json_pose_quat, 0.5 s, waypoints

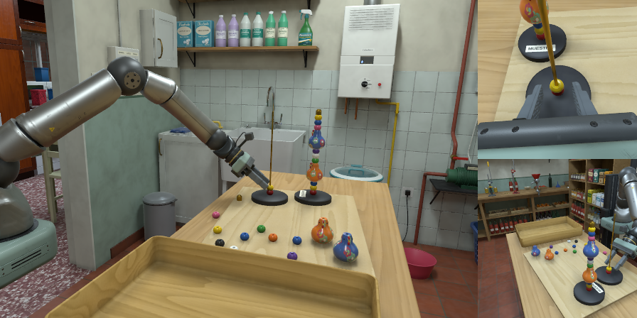R 570 -526 69, 13 -76 -64, -99 -17 0, 44. Camera -515 -803 406, 92 32 -22, 33 -94 2
{"arm": {"position": [0.570, -0.526, 0.069], "rotation": [0.274, 0.693, -0.583, 0.324], "gripper": 0.044}}

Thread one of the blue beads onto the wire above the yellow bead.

{"arm": {"position": [0.479, -0.534, 0.081], "rotation": [0.277, 0.681, -0.598, 0.319]}}
